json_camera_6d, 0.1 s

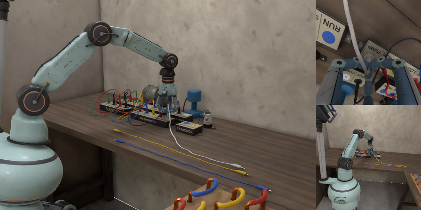R 49 38 1744, 1 97 26, -74 -17 65, 4, tips 0 -9 131, 9 6 131, -8 5 131. Base. Camera 560, -1 -96 -26
{"arm": {"position": [0.049, 0.038, 1.744], "rotation": [-0.667, 0.200, -0.718, -0.745, -0.168, 0.646], "gripper": 0.004, "thumb": [0.000, -0.009, 0.131], "index": [0.009, 0.006, 0.131], "middle": [-0.008, 0.005, 0.131]}, "base": [0.000, 0.000, 0.000]}

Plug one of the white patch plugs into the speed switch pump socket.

{"arm": {"position": [0.048, 0.051, 1.748], "rotation": [-0.667, 0.195, -0.719, -0.745, -0.170, 0.645], "gripper": 0.000, "thumb": [0.000, -0.003, 0.127], "index": [0.000, 0.000, 0.125], "middle": [0.000, 0.000, 0.125]}, "base": [0.000, 0.000, 0.000]}
